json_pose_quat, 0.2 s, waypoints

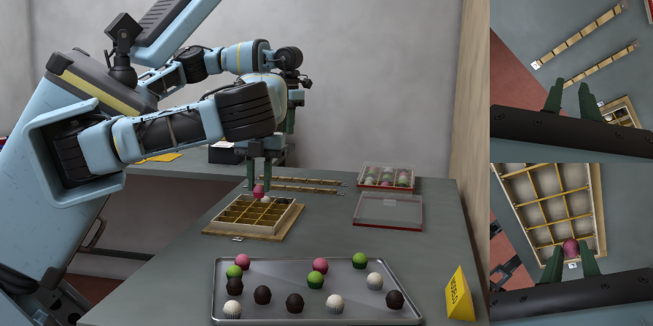R 445 -82 102, 0 -1 -100, 91 -41 0, 26. L 590 304 171, 0 0 -100, 35 -94 0, 25. Base. Camera 221 -1430 458, 14 97 -22, 99 -14 1
{"right": {"position": [0.445, -0.082, 0.102], "rotation": [0.003, 0.839, 0.543, -0.002], "gripper": 0.026}, "left": {"position": [0.590, 0.304, 0.171], "rotation": [0.001, -0.984, -0.179, 0.002], "gripper": 0.025}, "base": [0.000, 0.000, 0.000]}

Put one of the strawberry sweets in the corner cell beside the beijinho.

{"right": {"position": [0.445, -0.028, 0.101], "rotation": [-0.001, 0.838, 0.546, -0.001], "gripper": 0.025}, "left": {"position": [0.590, 0.305, 0.172]}}
